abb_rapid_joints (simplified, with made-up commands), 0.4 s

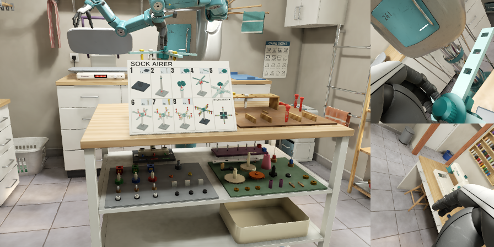R joints 21 67 27 97 69 -100 -3, 389 -552 1311, 0 0 -100, 100 0 0, 96, tips 15 -12 123, 21 106 124, 4 106 125. L joints 98 29 -104 73 134 -92 -106, 434 155 1195, 0 1 -100, 83 55 1, 23, tips 14 -24 124, 24 -67 125, 6 -58 125. Torso joints 502. Base. Camera 1560 1115 1208, -78 -56 -27, -59 81 2
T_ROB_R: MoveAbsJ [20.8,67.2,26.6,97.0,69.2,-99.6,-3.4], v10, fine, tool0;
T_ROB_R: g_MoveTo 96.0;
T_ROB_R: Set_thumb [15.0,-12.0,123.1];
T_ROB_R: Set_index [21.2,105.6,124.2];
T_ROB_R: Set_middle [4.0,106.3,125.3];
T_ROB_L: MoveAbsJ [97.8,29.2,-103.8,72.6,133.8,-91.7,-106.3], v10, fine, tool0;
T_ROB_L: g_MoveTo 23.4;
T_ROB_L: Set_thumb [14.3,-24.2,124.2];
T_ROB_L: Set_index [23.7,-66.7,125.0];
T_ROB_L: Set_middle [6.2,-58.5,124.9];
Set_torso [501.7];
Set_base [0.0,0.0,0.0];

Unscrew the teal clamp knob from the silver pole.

T_ROB_R: MoveAbsJ [20.9,67.7,26.6,97.0,69.6,-99.8,-3.2], v10, fine, tool0;
T_ROB_L: MoveAbsJ [104.9,46.8,-110.6,97.2,129.8,-55.5,-59.9], v300, fine, tool0;
T_ROB_L: g_MoveTo 3.0;
T_ROB_L: Set_thumb [17.3,-36.6,122.2];
T_ROB_L: Set_index [22.4,-58.1,123.8];
T_ROB_L: Set_middle [6.2,-52.6,122.6];
Set_torso [499.2];
